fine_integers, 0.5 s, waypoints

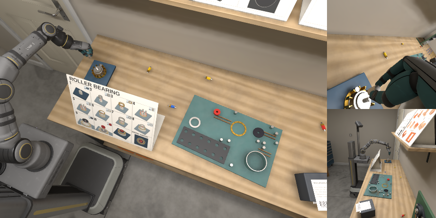R 603 -32 1024, 0 0 -100, 40 -92 0, 3, tips 13 28 104, 13 50 106, 6 37 55. Base. Camera 168 -666 1871, 32 18 -93, 37 -93 -5
60302,-3206,102405,-30734,-6417,7,309,1292,2772,10439,1311,4977,10552,559,3705,5488,0,0,0

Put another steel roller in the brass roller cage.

60014,-2779,95876,-30720,-6406,-11,0,1373,3483,10255,1412,4282,10346,553,3701,5471,-3,16,-1
